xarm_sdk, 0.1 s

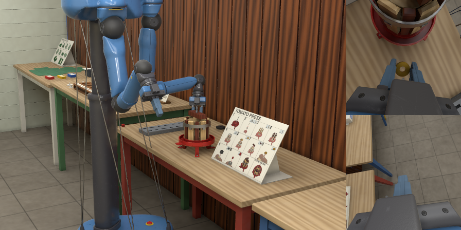R 460 -514 1143, 53 -41 -75, -61 -79 0, 0. L 316 313 906, 10 -40 -91, -97 -24 0, 33. Base. Camera 1344 -2432 1673, -38 89 -25, 92 39 0
right.set_servo_cartesian([460.2, -514.3, 1143.2, -179.7, -41.8, -38.1])
right.set_gripper_position(0)
left.set_servo_cartesian([316.2, 313.4, 906.1, -179.8, -24.4, -76.5])
left.set_gripper_position(297)
base.move(0.0, 0.0, 0.0)

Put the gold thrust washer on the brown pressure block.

right.set_servo_cartesian([460.0, -514.2, 1143.4, -179.6, -41.8, -38.1])
left.set_servo_cartesian([344.1, 286.4, 957.6, -179.8, -25.4, -64.5])
left.set_gripper_position(207)
base.move(0.1, -0.1, 0.0)
